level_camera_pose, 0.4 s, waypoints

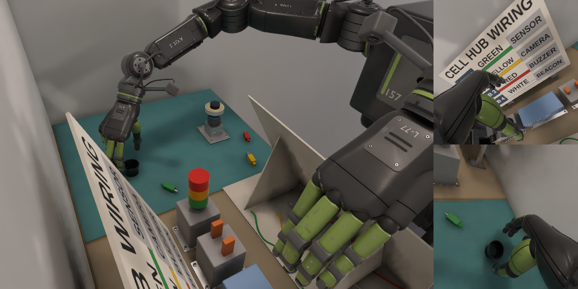R -192 530 577, 0 100 -1, -35 -1 -94, 66, tips 15 6 124, 24 88 126, 6 87 125, -10 40 66, -21 39 59. L 133 266 191, 0 100 0, 87 0 50, 96, tips 15 12 123, 21 -106 124, 4 -106 125, -13 -107 122, -28 -104 102. Base. Camera 588, 4 64 77, 100 -6 0
R452633394500600499465499406066t500500500i500500500m500500500r500500500l500500500 L533566298500600500587500550096t500500500i500500500m500500500r500500500l500500500 B500500500

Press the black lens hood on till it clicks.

R453636394499600500465499406066t500499500i500501500
